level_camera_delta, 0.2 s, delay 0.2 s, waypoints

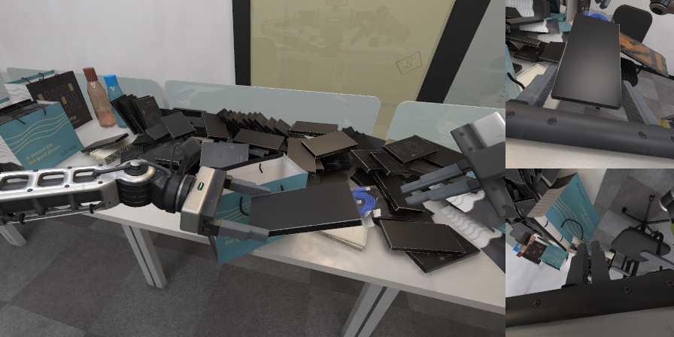R 233 231 265, -58 74 34, 17 52 -84, 7. L 15 294 290, 97 22 -9, -9 0 -100, 86. Camera 525, 0 58 82, 100 0 0

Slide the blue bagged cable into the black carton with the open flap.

R504481500525478499502 L508512499498500478495
